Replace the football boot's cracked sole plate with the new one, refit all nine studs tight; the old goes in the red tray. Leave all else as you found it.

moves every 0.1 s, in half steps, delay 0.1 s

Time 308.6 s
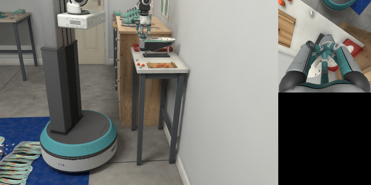C525 R511596696500600500539500592006t500490642i512497644m506510644r494509644l489497644e447454677

R498506498500604500500t500515490i475508480r515479480l525508480
R498506498500604500500
R498506498500604500500
R498506498500604500500
R498506498500604500500
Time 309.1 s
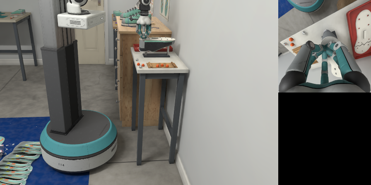C525 R511596696500600500598500520006t500490642i512497644m507510644r494509644l489497644e447454677

R498506498500604500500
R498506498500604502500
R498506498500604502500
R498506498500604500500
R498506500500604500500
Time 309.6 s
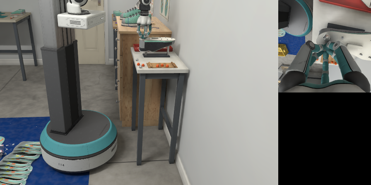C525 R511596696500600500573500431007t500489643i510494644m510507644r497511644l488500644e447454677

R498506500502604500500
R498506498502606500500m480482480l527502480
R498506498500606500500
R498506498500604500500r505475482l526498481
R496504496500604500500t500514491i478513482m479487483r502477485l525495483
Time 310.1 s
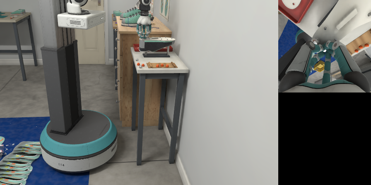C525 R511597696500600500485500401008t500490642i509492643m513501643r506512641l488508642e448454677

R496504496500606500500l524492484
R496502496500604500500t500513492m479489485r500480488l523490486
R494504496500588500500i479513482m479490485l522490486
R496506498500548500500l519492489
Ri479513483m480491486r499483490
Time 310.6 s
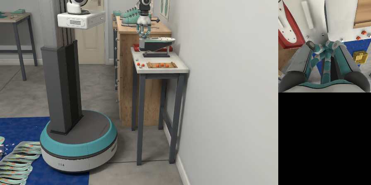C525 R511596696500600500415500448007t500490643i510490644m513500641r507509638l493510639e447454677

R496506498500502500500l517491490
Rt500492504i506504503m496513505r484503508l493486508
R496504498i505502503m501511505r488507508l490490508
R498500498t500495502i504502501m499508503r490504505l492491505
R500496498t500499500i501501499m499503500l496496501
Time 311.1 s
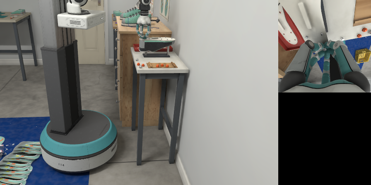C525 R511596695500600500413500450014t500483646i514492646m513508646r500512643l488505643e447454677

R498484498500498500500r496500500l497496501
R494476496500486500500t500499500i502500500m500502500r497500500l499497501
R491474489500466500500t500497501i504500501m500504501r495502501l497495502
R491480483500444500500i504501501m500505501r495502502l496495502
R492486477500424500500m500505501r495502502
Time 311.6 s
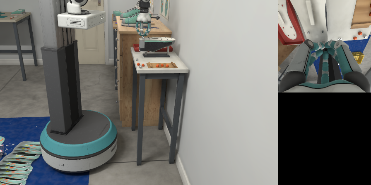C525 R510591694500600500424500435018t500482646i517493646m512512646r493514645l484498645e444452676

R488494473500412500500l498497501
R486498471502406500500
R486500473500404500500t500499500m500501500r499501500
R488500473500404500500
R486502473500404500500
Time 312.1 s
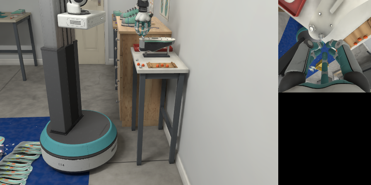C525 R508589688500600500499500400023t500480646i518494646m512516646r489516646l482494646e440450673

R488502471500404500500
R488500471500404500500
R486500473500402500500
R486502473500402500500
R486504473500404500500r499500500
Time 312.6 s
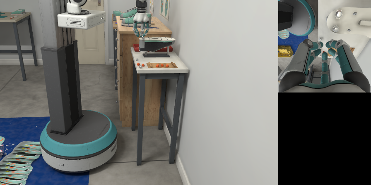C525 R505590680500600500584500446024t500480646i518494646m512516646r489516646l482494646e438448669

R486506473500404500500
R488508473500404500500
R488514473500406500500
R488522473498412500500
R488530477498422500500
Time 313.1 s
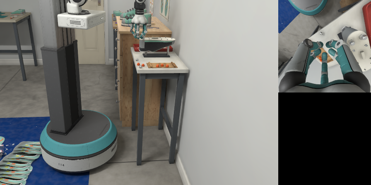C525 R502592674500600500597500523024t500480646i518494646m512516646r488516646l482494646e438448667

R489542481500436500500
R493556487500456500500
R496572494500480500500
R496572498500494498500
R496554498
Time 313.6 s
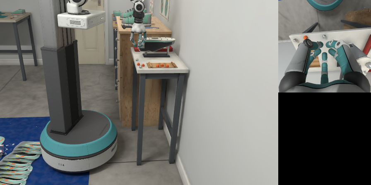C525 R501607670499600500580501561024t500480646i518494646m512516646r488516646l482494646e448454667

R496532498
R496514498
hold
hold
hold
R498514498
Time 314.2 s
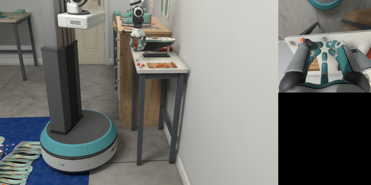C525 R501613670500600500579500561024t500480646i518494646m512516646r488516646l482494646e455458667

R500530498
R500552496
R498566496
R498560498
R496544498
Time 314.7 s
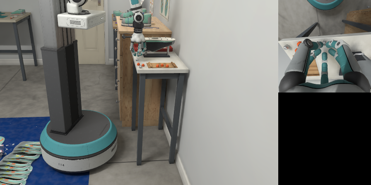C525 R501623670500600500579500561024t500480646i518494646m512516646r488516646l482494646e463465667

R496528498
R498518498
R498510498
hold
Rt500501500i499501500m499499500r501499500l501500500
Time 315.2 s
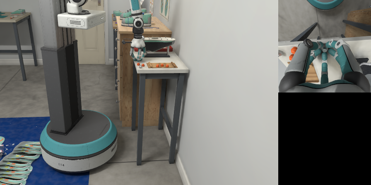C525 R501630670500600500579500561024t500480646i518494646m512516646r488516646l482494646e468470667

Rt500504500i496502500m497497500r503497500l504501500
R498504500
Rt500504500i496501500m497497500r503496500
Rt500501499i498501498m498498498r501498498l503501498
Rt500504498i493502496m496494496r504494496l507503496
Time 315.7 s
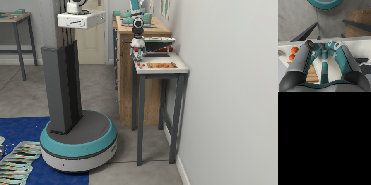C525 R501630670500600500579500561017t500484647i515495647m510513647r490513647l484495647e468470667

Rt500506496i491503494m495492494r505492494l510503494
Ri491503495r505493496l509503495
Rt500505497m495493496
Rm496494496r505494496
hold
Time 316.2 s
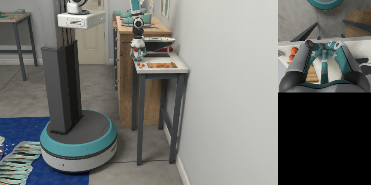C525 R501631670500600500579500561015t500485645i515495645m509513645r491512645l486495645e469470667

hold
R496498498
R496492498
R498482498
R498466498
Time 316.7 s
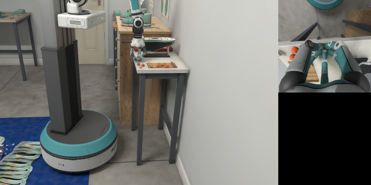C525 R501629670500600500579500561015t500485645i515495645m509513645r491512645l486495645e468470667

R498438498
R498412498
R496392498
R498386500500498502500
R502398504500486502500
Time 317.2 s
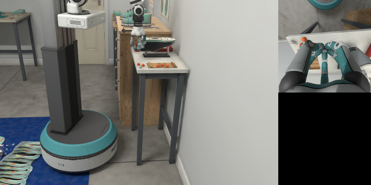C525 R501607670501600500579500561015t500485645i515495645m509513645r491512645l486495645e453456667

R507416513500470502500
R514442527500444500500
R521464538500422500500
R523482544500408502500
R525492546502402502500
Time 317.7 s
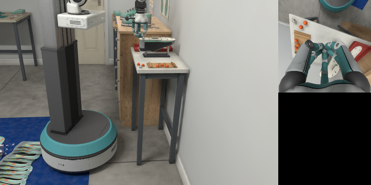C525 R505589677500600499541500591015t500485645i515495645m509513645r491512645l486495645e438448668

R525498548502400500500
R525500548500400498500
R523502548500400500500
R523502546502400500500
R525502546502400500500m497493496l509502495
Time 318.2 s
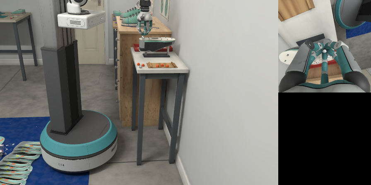C525 R513589692500600500442500581015t500485645i515495645m509513645r491512645l486495645e443451674

R525500548500400500500
R523500548500402498500
R523502546502406498500
R518510535502420500500
R512518525500440500500
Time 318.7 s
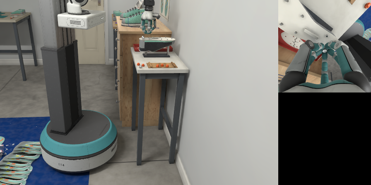C525 R519589704500600500401500513015t500485645i515495645m510512645r491512645l486495645e447454679

R507526515500466500500
R502528506502486500500
R498518500502496498500
hold
hold
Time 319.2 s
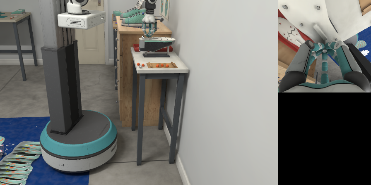C525 R521595707500600500400500490015t500485645i515495645m510512645r491512645l486495645e452458682

hold
hold
R496502496
R496504496
R496504498
R496506500
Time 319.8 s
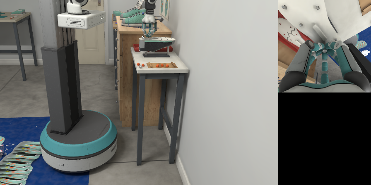C525 R521595707500600500400500491015t500485645i515495645m510512645r491512645l486495645e452458682

R498506500
R498506498
hold
hold
hold
R496504498t500508496i486505492m493490494r507491494l513503493
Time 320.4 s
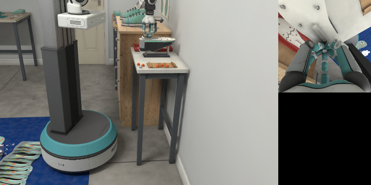C525 R521596707500600500400500491015t500485645i515495645m510512645r491512645l486495645e453459682

R496506498500508500500t500510494i484506490m492488492r508489492l515504491
R498504498500542500500
R498502498500580500500
R498502498500600500500
R498500498500602500500
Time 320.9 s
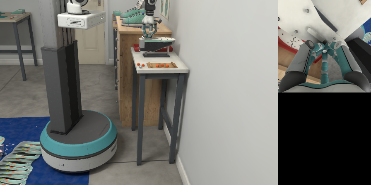C525 R521597707500600500402500522014t500485645i514495645m509512645r492512645l486495645e453459682

R498500498500602500500
R498500498500602500500
R498500498500602498500
R498500498500602498500
R498500498500602500500
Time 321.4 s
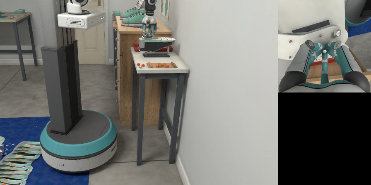C525 R521597707500600500463500593014t500485645i514495645m509512645r492512645l486495645e453459682

R498500498502602500500
R498498498500602500500
R498500498500604500500
R498498498500602498500t501509495i483506489m492487492l514502492
R498498498500602498500
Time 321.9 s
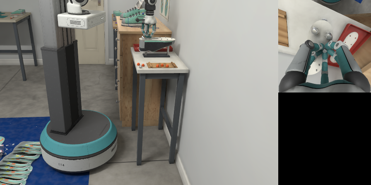C525 R521597707500600500556500583014t500485645i515495645m509512645r492512645l487495645e453459682

R498498498500602500500
R498498498500602500500
R498498498500602500500
R496498498500602498500
R496498496500602498500
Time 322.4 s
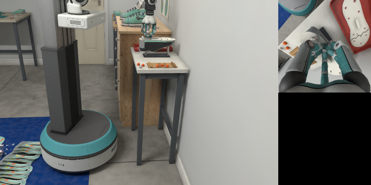C525 R521597707500600500600500502013t500485645i514495645m509512645r492512645l487495645e453459682

R498498498502602500500
R498498498502602500500
R496498498500602500500
R496498498500602500500
R498498498500602500500
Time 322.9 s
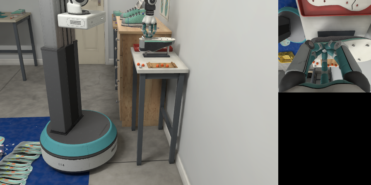C525 R521597707500600500558500418013t500485645i514495645m509512645r492512645l487495645e453459682

R498500498500602500500
R496498498500602500500
R496498498500604500500
R498498498500604500500r508491493l515504491
R498498498500602500500
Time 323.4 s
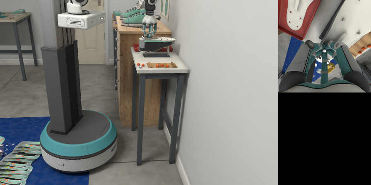C525 R521597707500600500465500406013t500485645i514495645m509511645r492511645l487495645e453459682

R498498498500592500500t501507496i488505493m495491494r505494496l511503494
R498494498500554500500t500502499i497502498m498497498r501498499l503501498
R498490498500508498500t500501500i500500501m499500500r500499500l501500500
R496488498500456498500t500500501i500499500m500499500r500499500l501500500
R496494498500416500500t500499501i501499501
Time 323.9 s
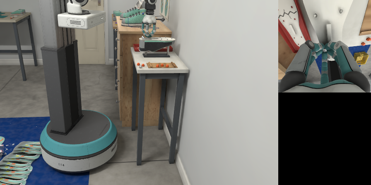C525 R521595707500600500421500439012t500486645i513495645m508511645r491511645l487495645e452458682

R496500498500400500500i501500500m501501500l499500500
R496502498500398500500t500499501i502500501m501502501r499502501l498499501
R496500498500398500500t500498501i503500501m501503501l497500501
R496500498500398500500t500498501r499503501
R498500498500398500500r499502501
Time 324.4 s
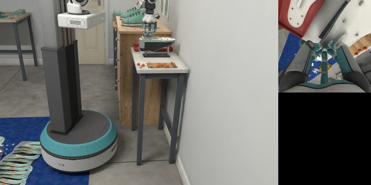C525 R521595707500600500493500400015t500484646i515495646m510513646r491512646l485495646e452458682

R498500498500398500500t500499500l499500500
R496500498500398500500t500499500
R496500498500398500500
R498500498500398500500
R498502498500398500500
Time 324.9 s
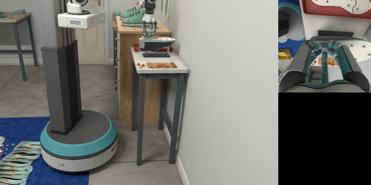C525 R521595707500600500578500438018t500483647i516495646m510514646r490514646l484495646e452458682

R496502498500398500500
R496500500500398500500
R498500500500398500500
R498500498500398500500
R496500498500398500500
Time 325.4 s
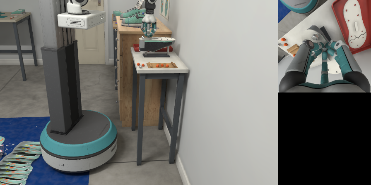C525 R521595707500600500596500529019t500482647i516495646m510514646r490514646l484495646e452458682

R496500498500398500500
R498500498500398500500
R498500498500398500500
R498500498500396500500
R496500498500396500500
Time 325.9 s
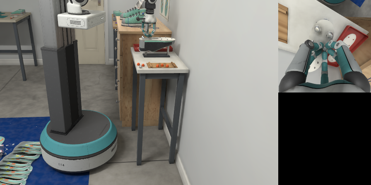C525 R521595707500600500530500595019t500482647i516495646m510514646r490514646l484495646e452458682

R496500498500398500500
R496500500500398498500
R498500500500398498500
R498500498500398500500
R496500498500398500500
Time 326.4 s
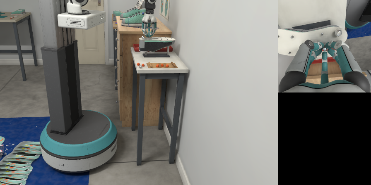C525 R521595707500600500438500578019t500482647i516495646m510514646r490514646l484495646e452458682

R496502498500398500500
R496502498500398500500
R498502498500412500500
R498502498500450500500
hold
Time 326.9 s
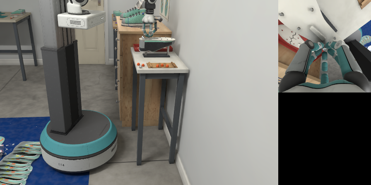C525 R521595707500600500400500497019t500482647i516495646m510514646r490514646l484495646e452458682

hold
R496504498t500501500
R496508498500508500500t500503500i497501500m498498500r502498500l503501500
R496508498500542500500t500506497i492503496m495493496r505493496l508503496
R498502498502580500500t500511493i484505490m490486490r510486490l516505490
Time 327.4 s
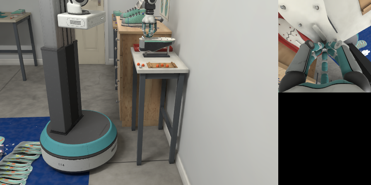C525 R521596707500600500400500493017t500484647i516495646m510514646r490514646l484495646e453458682

R498502498500598500500t500510494i487504492m491489491r508487491l515504491
R498502498500602500500t500503499i495502498m496497498r503494497l506501497
R498504498500604500500t500502499i496502498m496496497r503495497l506502497
R498504498500604500500t500504498i494502497m495495496r504494496l507502496
R498504498500602500500i493502496m495494495r504492495l508502495
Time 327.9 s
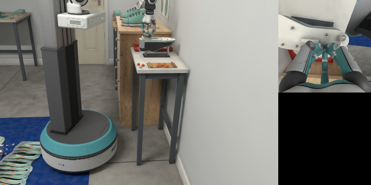C525 R521596707500600500431500572009t500487645i511497644m508510644r493511645l488497644e453458682

R498504498500602500500t500505497i492502495m494493495r505491494l509502495
R498504498500602500500t500506497i491503495m493492494r506491494l510503494
R498504498498602500500t500507496i490503494m492491493r506490493l511503493
R498504498498602500500i489504493m492490492r507489492l512504492
R498506498500602500500t500508495i488504492m491489491r508488491l513504491
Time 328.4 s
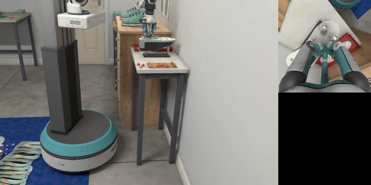C525 R521596707500600500520500598008t500488644i511496644m508509644r493511644l488497644e453458682

R498504496500602498500t500509494i486505491r508487490l514504490
R498504496500602500500t500510494i485505490m490488490r509486489l515505490
R498504498500602500500t500510494m489487489r510485489l516505489
R498504498500602500500t500511493i483506488m488486488r510484487l518505488
R496504498500602500500t500512493i482506488m488485487r511484487l519506487
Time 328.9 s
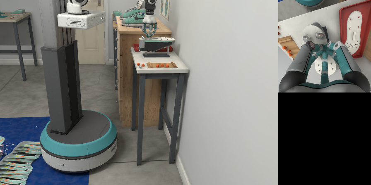C525 R521596707500600500592500539008t500488644i511496644m508509644r494510644l488496644e453458682

R496504496500602500500t500512492i481506487m487484486r512483486l520506486
R496506496500602500500t500513492i480507486r512482485
R496506496500602500500t500514491i479507485m486483484r513481484l521507484
R496506498500602500500
R496504498500604500500
